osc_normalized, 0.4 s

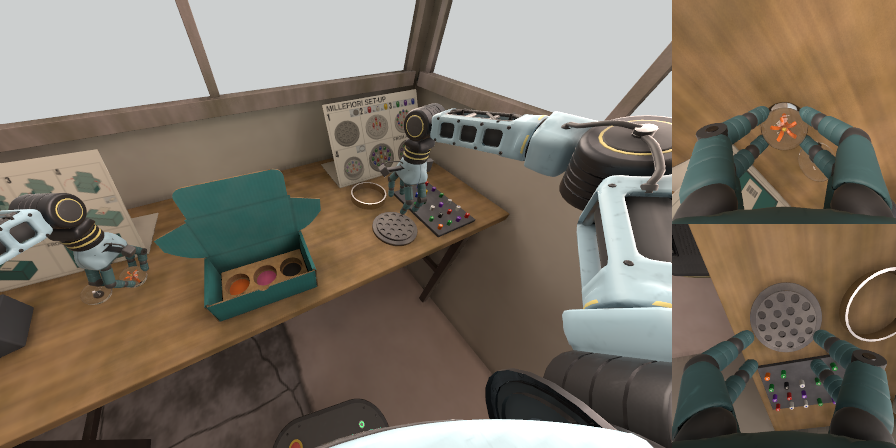R 561 -337 929, 0 0 -100, 100 0 0, 61, tips 19 -39 131, 19 39 131, -19 39 131, -19 -39 131. L 559 408 847, 0 0 -100, -92 39 0, 29, tips 19 23 130, 19 -22 130, -19 -24 131, -19 25 131. Base. Camera 133 -20 1352, 66 -18 -73, -26 -97 0

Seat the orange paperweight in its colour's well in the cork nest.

[0.000, 0.000, 0.000, 0.000, 0.000, 0.000, -0.10, 0.000, 0.000, 0.000, 0.000, 0.000, 0.000, 0.000, 0.000, 0.000, 0.000, 0.000, 0.000, -0.170, -0.085, 0.436, 0.002, 0.005, 0.165, 0.75, 0.002, -0.019, -0.007, 0.000, 0.024, -0.008, 0.000, 0.029, -0.013, 0.000, -0.025, -0.014, 0.000, 0.000, 0.000]
